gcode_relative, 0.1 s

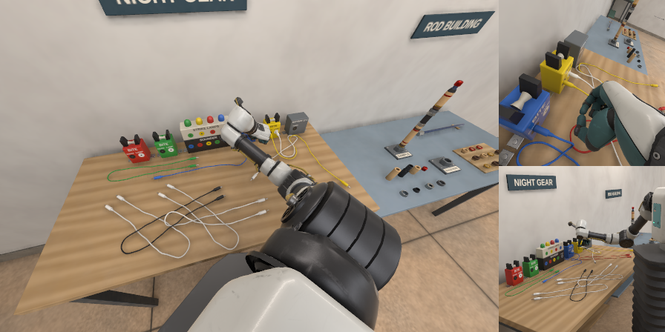R 403 -593 82, 29 -17 -94, -59 -81 -4, 0, tips 18 38 106, 19 54 108, 6 43 74, -10 40 66, -21 39 59. Base. Head -51 49. Camera 45 -74 627, 40 -51 -76, -78 -62 1

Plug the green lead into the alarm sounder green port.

G91 G1 X0.6 Y1.6 Z0.8 A0.0 B0.0 C0.0 S0.4
M100 (base) 9.1 14.5 0.0
